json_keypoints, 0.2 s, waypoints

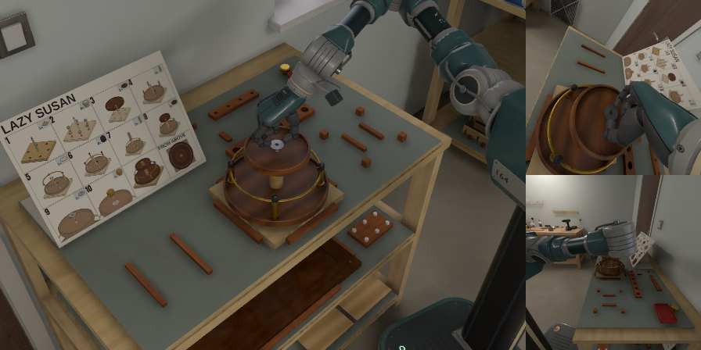R 439 -361 186, 1 0 -100, 99 -13 1, 14, tips 18 26 107, 17 66 108, 6 44 66, -10 41 59, -21 41 54. Base. Camera 920 502 1066, -33 -63 -70, -89 46 0
{"arm": {"points": [437.3, -360.3, 306.1, 422.2, -358.4, 185.9, 455.6, -362.7, 186.3], "thumb": [17.5, 26.2, 106.9], "index": [17.3, 66.1, 107.7], "middle": [6.3, 43.8, 66.2], "ring": [-9.7, 41.3, 59.4], "little": [-21.5, 40.6, 53.8]}, "base": [0.0, 0.0, 0.000]}

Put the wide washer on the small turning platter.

{"arm": {"points": [437.7, -366.2, 303.4, 427.7, -361.3, 183.5, 447.5, -363.8, 183.4], "thumb": [17.3, 28.4, 105.8], "index": [17.6, 62.8, 106.4], "middle": [6.3, 43.8, 66.1], "ring": [-9.9, 41.4, 58.9], "little": [-20.7, 40.3, 53.2]}}
